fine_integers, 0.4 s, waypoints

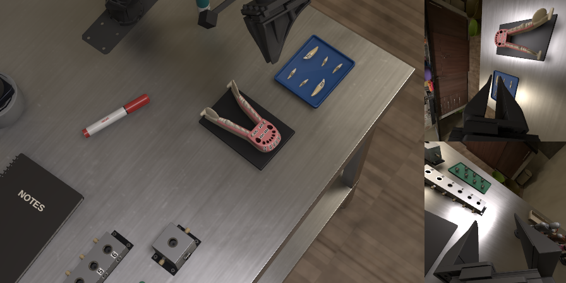R 275 -311 130, 86 8 -51, 41 -70 58, 75. L 387 333 111, 65 -28 -71, -71 11 -69, 15. Camera 749 -150 1166, -30 26 -92, 78 62 -8
27481,-31055,12952,22694,10088,13516,7500,38721,33324,11078,-16242,20446,-9485,1452

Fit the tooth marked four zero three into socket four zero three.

27481,-31053,12952,22694,10088,13516,7500,39129,34229,10817,-10239,24152,-8032,1452
